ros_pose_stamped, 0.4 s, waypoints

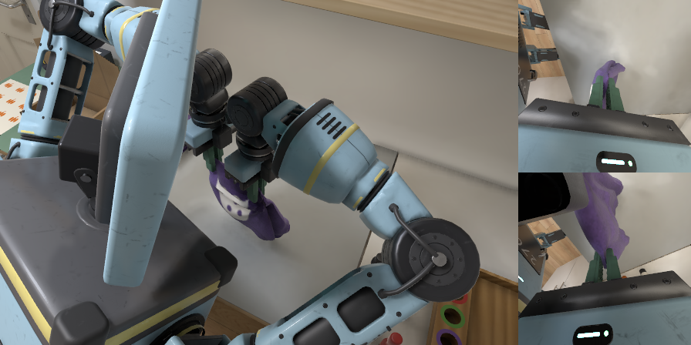R 359 -60 209, 0 0 -100, 100 1 0, 8. L 354 58 210, 0 0 -100, 100 0 0, 8. Base. Camera 50 -357 743, 49 46 -74, 70 -72 2
right_pose: {position: {x: 0.3594, y: -0.0597, z: 0.2092}, orientation: {x: -0.705, y: -0.709, z: -0.002, w: 0.001}}
right_gripper: {position: 0.0084}
left_pose: {position: {x: 0.3542, y: 0.0578, z: 0.2101}, orientation: {x: 0.706, y: 0.708, z: -0.002, w: 0.001}}
left_gripper: {position: 0.0077}
base: {forward: 0.0000, left: 0.0000, turn_left: 0.000}

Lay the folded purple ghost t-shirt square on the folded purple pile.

right_pose: {position: {x: 0.3590, y: -0.0592, z: 0.2094}, orientation: {x: -0.704, y: -0.710, z: -0.002, w: 0.000}}
right_gripper: {position: 0.0041}
left_pose: {position: {x: 0.3538, y: 0.0583, z: 0.2103}, orientation: {x: 0.705, y: 0.709, z: -0.002, w: 0.001}}
left_gripper: {position: 0.0000}
base: {forward: -0.0259, left: 0.0616, turn_left: 0.078}
